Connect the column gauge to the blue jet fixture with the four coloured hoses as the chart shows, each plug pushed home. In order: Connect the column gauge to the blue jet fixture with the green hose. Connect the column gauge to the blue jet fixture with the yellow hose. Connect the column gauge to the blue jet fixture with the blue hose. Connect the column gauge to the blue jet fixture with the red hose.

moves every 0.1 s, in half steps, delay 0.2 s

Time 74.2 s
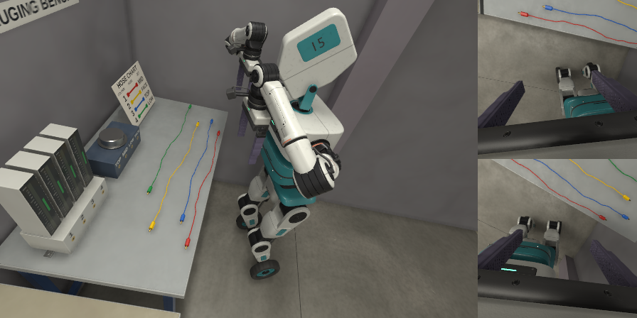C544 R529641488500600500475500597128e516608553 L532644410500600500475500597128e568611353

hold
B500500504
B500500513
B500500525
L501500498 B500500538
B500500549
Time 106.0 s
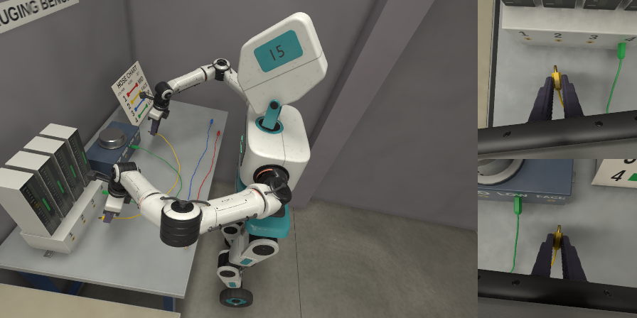C544 R428718500477597506517498598016e502639541 L418717373466594497493500600015e491630324

R472546497500496500500 L469548501499508502500
R473538502 L472538504
R475522503 L475522503500502500500
R486508502 L486508502
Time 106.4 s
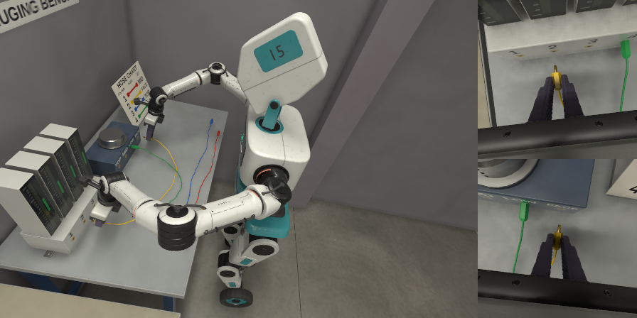C544 R422726497477597503510499600016e498643537 L411725373466594503509500600015e488637326

hold
hold
hold
R493496500 L493498500
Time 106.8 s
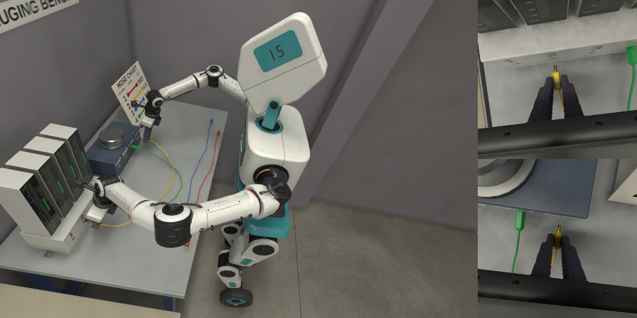C544 R419729498477597503510499600016e496645535 L407728373466594503510500600015e487639328

R486494499501500498500 L487498500
R484496501 L486500502
R486500502 L486500502
R489500502 L489500502
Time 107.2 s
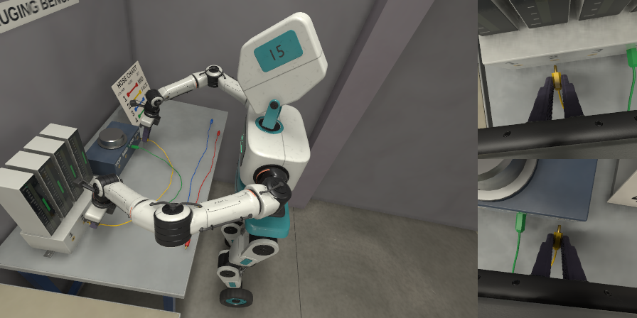C544 R417728498477597504510499600016e495645533 L406728373466594503510500600015e486640329

R490500500 L490500500
R490500500502500501500 L490500500
R489500502 L489500502
R492502501
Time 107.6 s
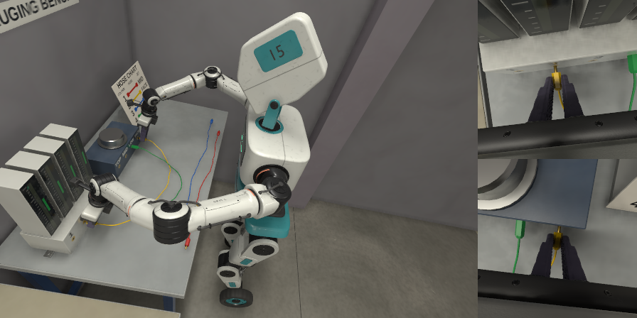C544 R415728498477597504510499599016e494645531 L403728374466594504510500600015e485641331

hold
hold
hold
R489502502 L487500500
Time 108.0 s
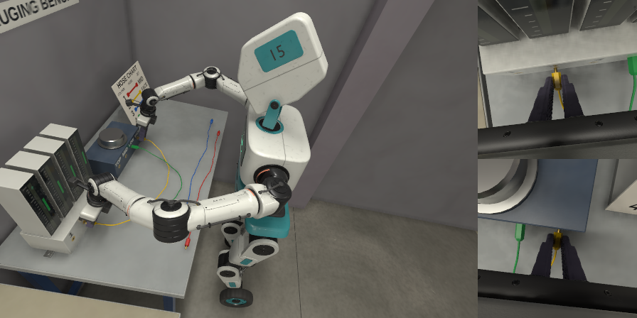C544 R414728498477597504510498599016e493645531 L403728374467594503510500600015e484641332

R482502501 L480500500
R478502503 L476500502
R473502502 L473500502
R472502504 L472500501
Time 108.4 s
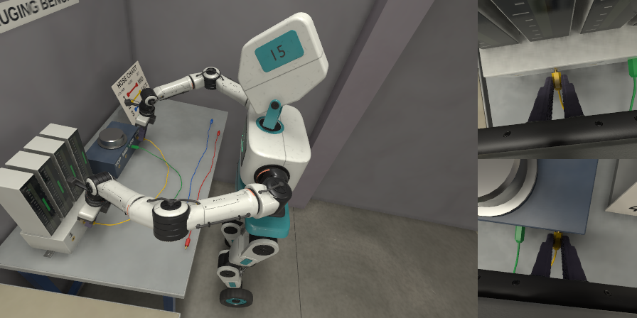C544 R413728498479598504510498600016e492646529 L401728374468595503510500600015e483642334

R476502502 L476500502
R475502503
hold
hold
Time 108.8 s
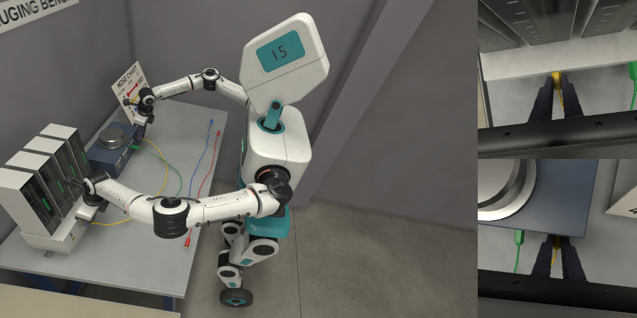C544 R412728498480598504510498600016e491647527 L400728374468595503510500600015e483643335

R484502501 L484500501
R493502500500500507500e509486512 L494500501
R500502500e507488513 L500500500e506490489
R503500500 L504500498e507486490
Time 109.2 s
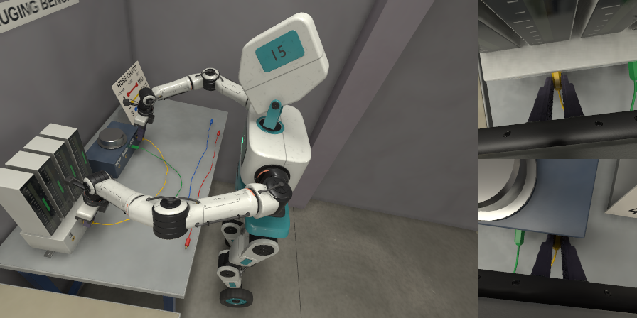C544 R412728498478598504510498600016e492645529 L400728374467594503510500600015e483642334

R503500500
L504498498
hold
hold
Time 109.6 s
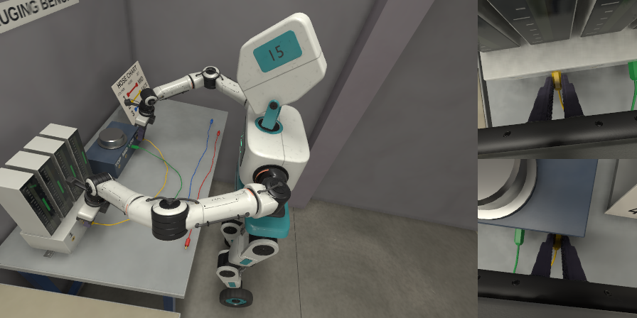C544 R412728498477597504510498600016e493645530 L400728374466594504510500600015e484641333

R503500500500500500515 L503498500500498500514
R502500501500500500513 L503498500500498500513
R500500500 L501498498
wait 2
R500498500 L500498500
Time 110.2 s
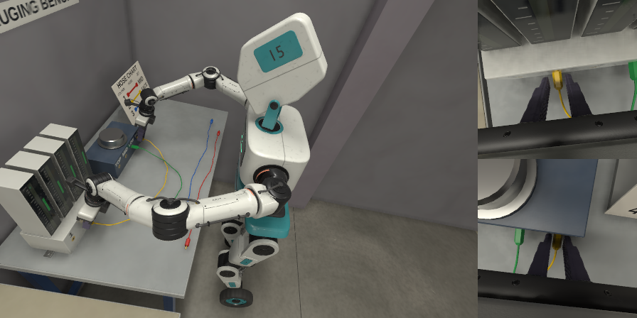C544 R412728498477597504510498600028e493645530 L401728374466594503509500600029e484641333

R508484503500502500500 L507484500
R518468509500506500500 L519470502500496500500
R535456524500514500500 L533458503500486500500
R548454539502522501500 L546456505500478500500
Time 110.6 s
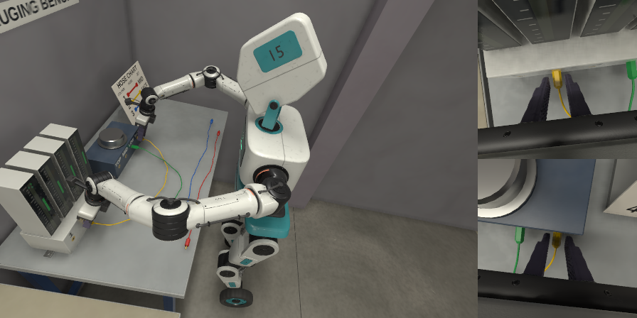C544 R414725499477597505512498599029e494643532 L402724374466594503508500600028e485638331

R558462552502528501500 L556462510498470499500
R565472560502534501500 L562472512500466497500
R567480564502536501500 L564480511501464498500
R570484563502536501500 L564484511500464500500
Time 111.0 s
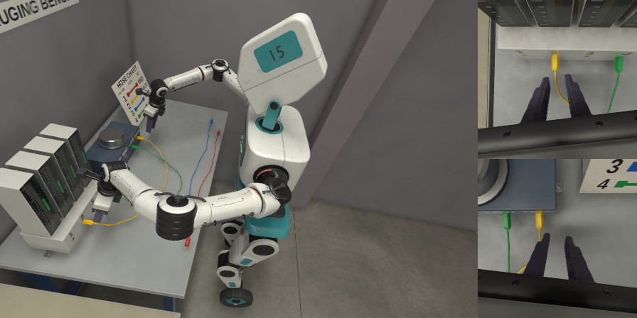C544 R425717508477597509529498596029e501639540 L412717375466594497490500599028e488632329

R570488563503536500500 L564488511498464499500
R567492564503534500500e555496537 L563492513500464497500e502474511
R566494563503534500500 L562496512501464498500e500476513
R566494563502536501500 L562498512501464498500
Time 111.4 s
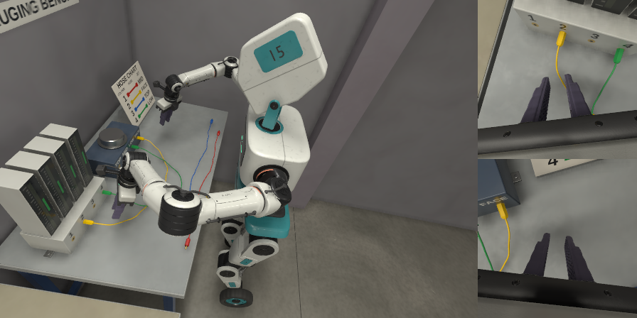C544 R440713522479596517554497584029e515638551 L427713378468594487463500593028e490626329

R567498564502536501500 L562498512501462498500
R566498565504536501500 L562498514500462500500
R567498564504536501500 L563500513498464499500
R566500563502536501500 L563500513500464497500
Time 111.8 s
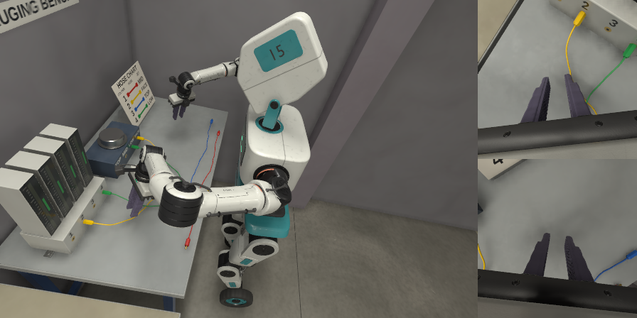C544 R455712536482596523574497567029e528639559 L440713380472594480439499579028e490622331

R566502563502536501500 L563502513501464498500
R566502563503536500500 L563504513500464500500e496488522
R567504561503534500500 L563504513500464500500e495488526
R568506562503534502500 L563506513500464497500e492494524
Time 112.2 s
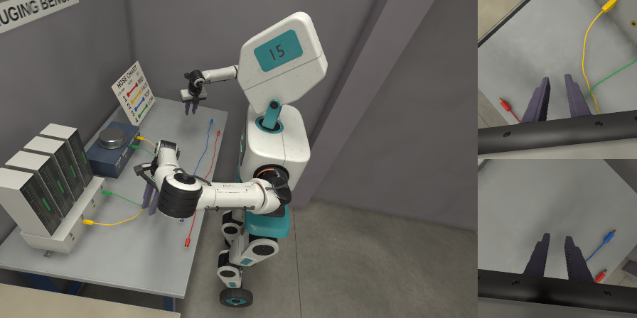C544 R471712552489595530591497541029e546645564 L456713384480594472418499557028e488619337

R568508562503536502500 L562510514500464497500e490498523
R567512561503536500500 L563514516500464500500e490500523
R562518560503534500500 L562518514500466500500e490504523
R560522556503532502500 L556522512501468498500e490506523
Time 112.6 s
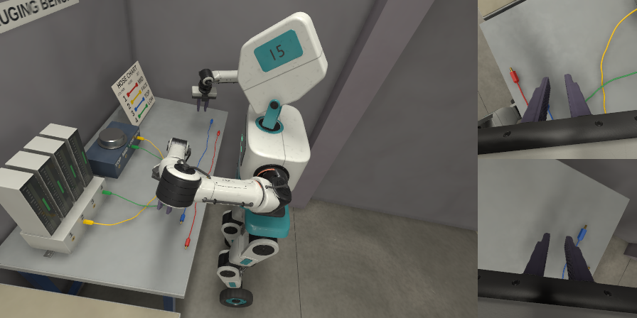C544 R486714565496594533599499515029e560651565 L470715387489594468405500532028e486618342

R552528547502526501500 L548528509501472498500e489512522
R541532536503520500500 L538532509500478500500
R526532522503514500500 L524532505500486500500
R512526511 L512528504501494498500
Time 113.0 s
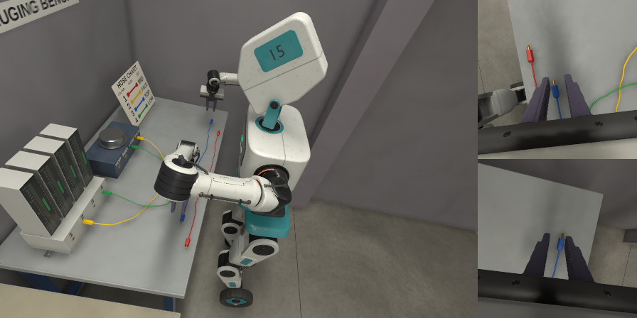C544 R497719575502594534600500496029e569655564 L480720389495594466401500513028e485619346

R505516504500502500500 L504518501
hold
hold
hold
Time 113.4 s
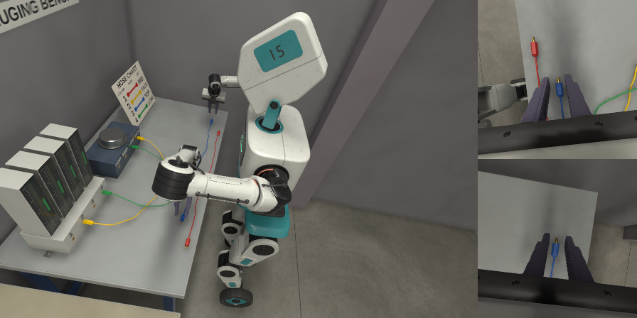C544 R499724577503594535600500491029e571656563 L482725389497594466400500508028e483622348

R498510489e500506500 L502508511
R498524476 L503518522
R499538474 L502532527
R500546477 L501542521
R500544487 L502544511
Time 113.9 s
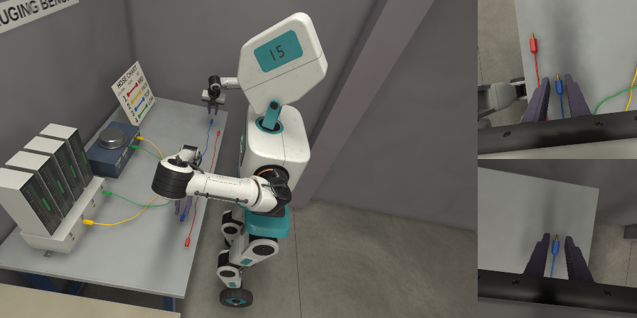C544 R499728574503594535600500492029e570656564 L483728393497594466400500509028e481625353

R499538494 L501538506
R500530500 L502528501
R500520500 L500520500
R500510500 L499512502
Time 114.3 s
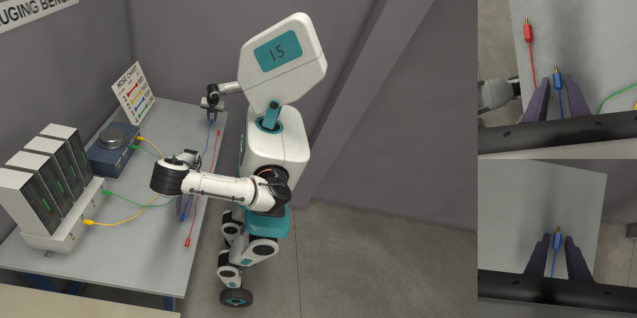C544 R499736572504594535600499491029e568655564 L483736395497594466400500509028e479630356

hold
hold
hold
R500500500500500500471 L500500500500500500471
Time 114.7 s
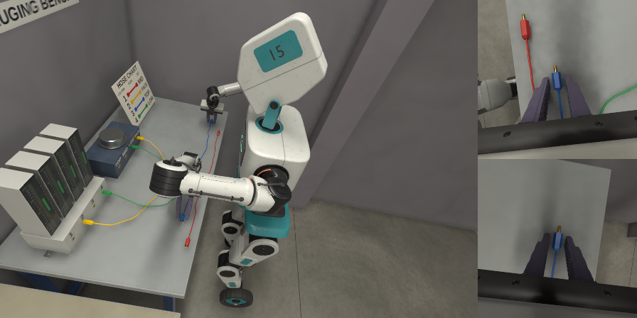C544 R499739572503594535600500491029e567654564 L483739395497594466400500509028e478632357

hold
hold
hold
hold
hold
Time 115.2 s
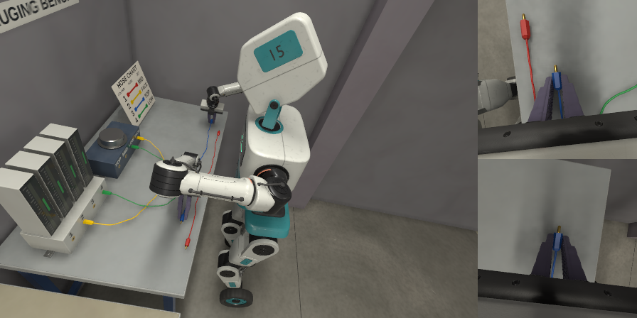C544 R499739572503594535600500491016e567654564 L483739395497594466400500509015e478632357

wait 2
R498482496 L498482499
R494462491500498500500 L496462499500504500500
R485446476500492500500 L488446499500508500500
R475440461500486500500 L480438497500514500500e517456485
R462444441500480500500 L466442495500522500500
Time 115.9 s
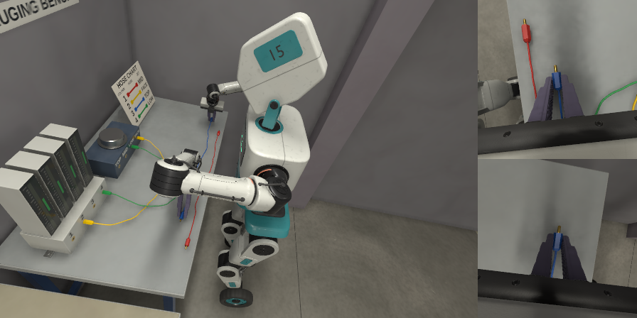C544 R498733570503594535600500493016e568654564 L482733395496594467401500511015e479629355

R453452424498474499500 L459450494498528499500
R446462416500470497500 L454462495498530499500
R444472412500468500500 L451470495499530502500
R443480409500468500500 L450478492499532502500
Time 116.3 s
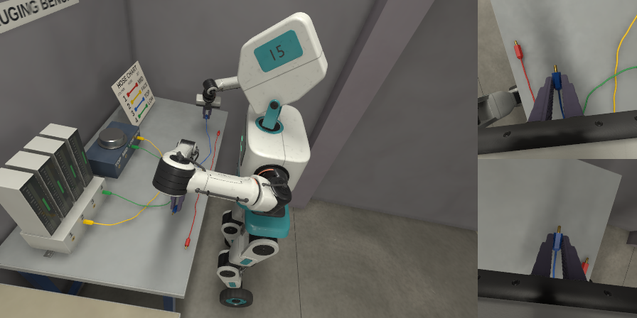C544 R489721556497594535599500510016e561652565 L475721394491594468404500528015e482621351

R445484408498468499500 L451482495499534502500
R442488408498466499500e418466483 L451488495500534500500
R442492408497466500500 L451492495502532501500
R442494408499468502500 L451494495502532501500e505498484
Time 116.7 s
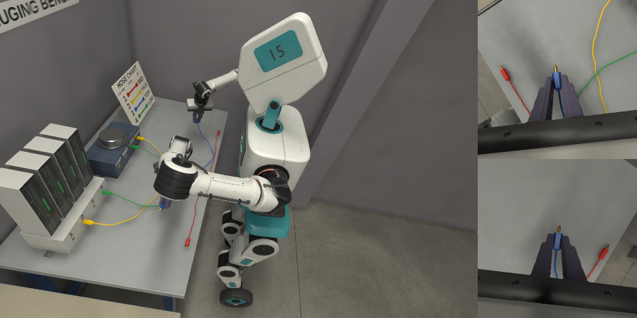C544 R475717534488594533593499538016e538643562 L462716393482594471416500554015e485620346

R443498406497468500500 L450494497499534502500
R443500406497466500500 L450498497499534502500
R443500406500466500500 L451502495500532500500
R442500405499466502500 L451500495500532500500
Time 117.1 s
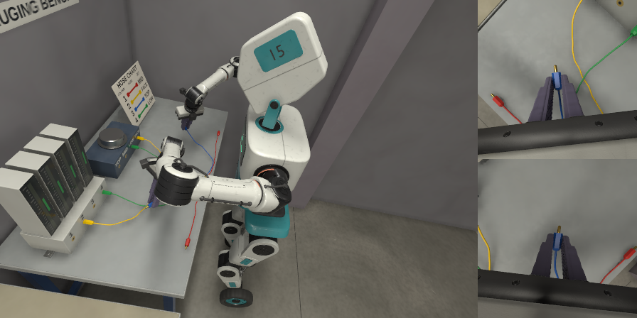C544 R462716513480594528580499559016e519637553 L451715392475594477432500573015e486620342

R443502406497466500500 L452500496502534501500
R443502406497466500500 L452502496502534501500
R443502406499466502500 L452502496500534500500
R443504406499468502500 L450502497500534500500
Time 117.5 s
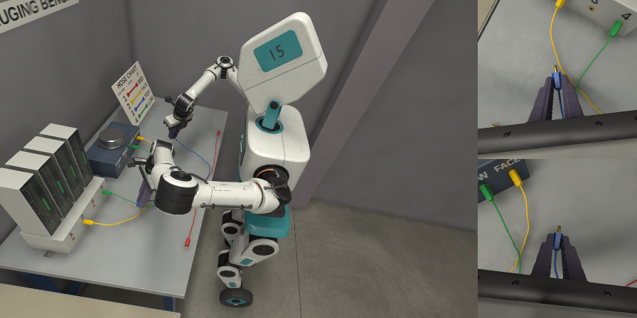C544 R450716492474594522563499578016e503636541 L441716391470594484453500588015e486622337

R443506406499468502500 L451504498502532501500
R442504408499466502500 L451504498500532503500
R442506408499466502500 L451504498499534502500
R442508408499468502500 L451508498500534500500
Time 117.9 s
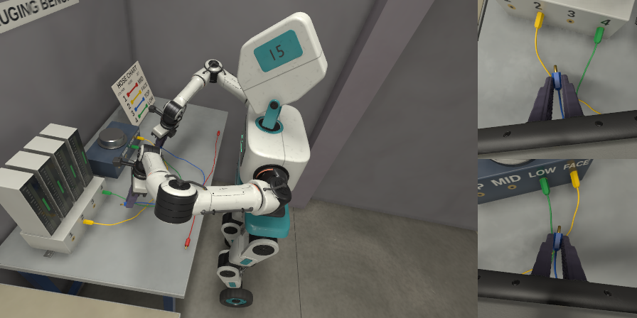C544 R437717471470594515541499591016e491637526 L430716390467594492476500597015e486626334

R442510408500468500500 L450510497500532500500
R443516414499468502500 L452516496500530500500
R446524426499472502500 L454522498502526501500e492522504
R454536455499482502500 L460536502500518503500e487524513
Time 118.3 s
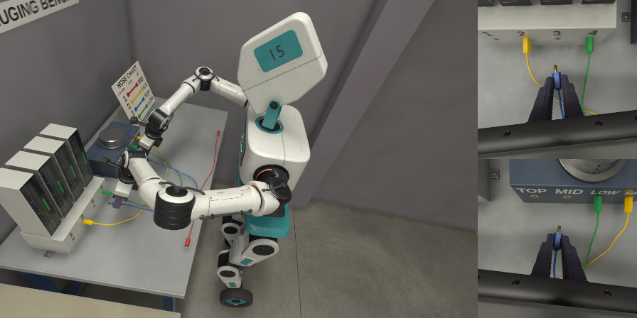C544 R426720453468594508521498598016e485640514 L420718390466594499498500600015e486629334

R463544482 L468544503499508502500
R470536500 L472536504
R474522505 L476522502
R485510503 L487510500
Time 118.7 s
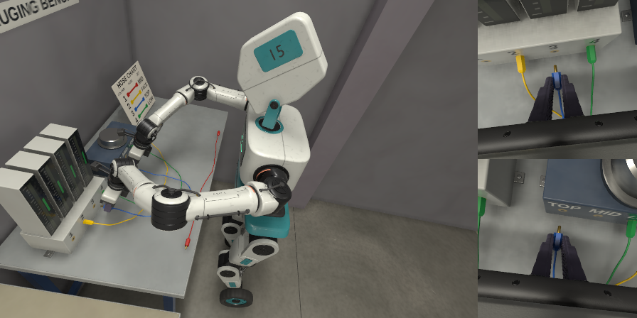C544 R417728445467594504510499600016e481646502 L412726390466594503509500600015e483635336

L496502502
hold
hold
R489492504 L494500501
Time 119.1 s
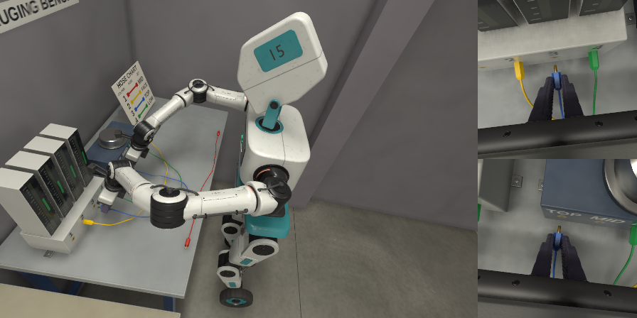C544 R414730445466594504510499600016e481648500 L409728390466594503509500600015e482638338

R482486507501500498500 L486498502
R484490505 L485500503
R487498500 L486500502
R488500499 L489498502
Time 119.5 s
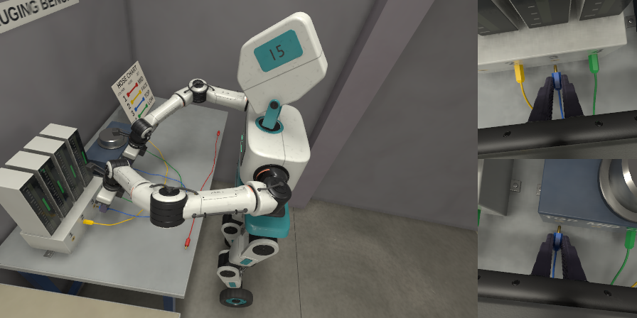C544 R411728446467594505510499600016e481648499 L407728391466594503509500600015e481638340

R489500502 L489498502
R490500503 L490500500
R489500504502500501500 L490500500
R490500503
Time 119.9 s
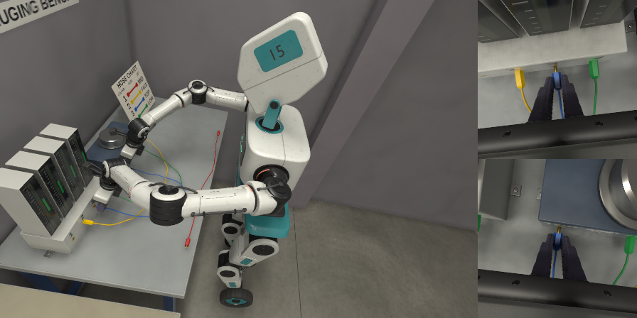C544 R410728446467594504509499600016e481648498 L405728391466594503509500600015e480639341

hold
hold
hold
R489500504 L487500500
R482500504 L480500500
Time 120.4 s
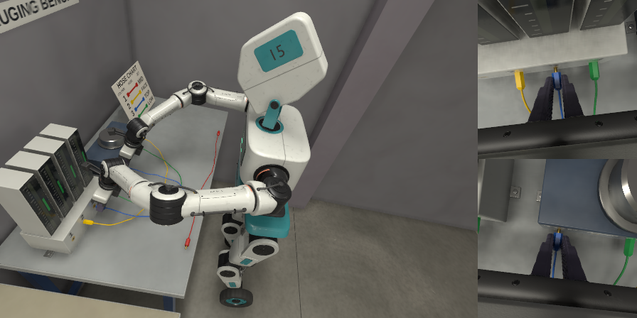C544 R409728446467594505510498600016e480649497 L405728391466594503509500600015e480640342

R478500506 L477500500
R474500505 L474500501500498503500
R471500505 L473500502
R474500505 L474500501
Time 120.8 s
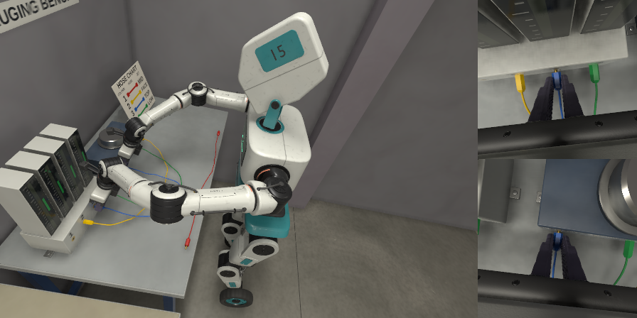C544 R408728446469595505509498600016e480650494 L403728391467594503509500600015e479641344

R476500505
hold
hold
R485500503 L487500500
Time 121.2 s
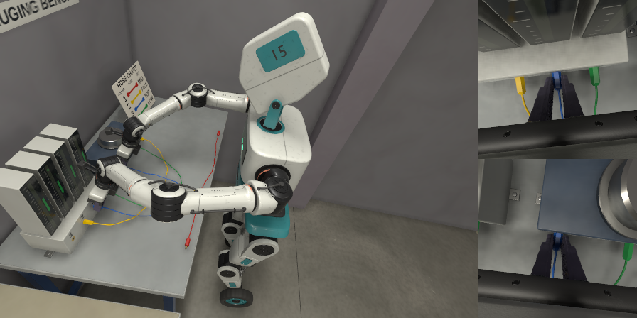C544 R407728446469595505509498600016e480650494 L402728391468595503509500600015e479642345

R493500502 L496500499
R499500502 L500500500
R503500502 L504500498
hold
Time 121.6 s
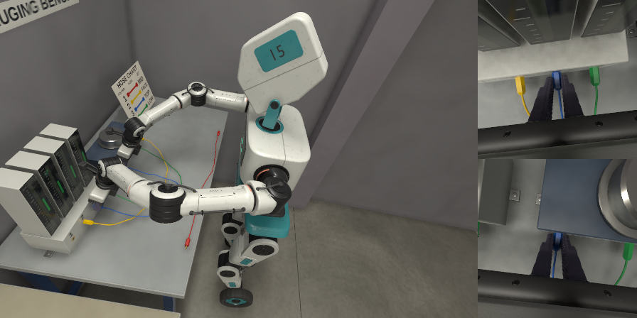C544 R407728446468595505510498600016e480649495 L402728391466594503508500600015e479641344

hold
R503500502500500500515 L503498500500500500514
R502500501500500500513 L501498498500500500513
R500500503
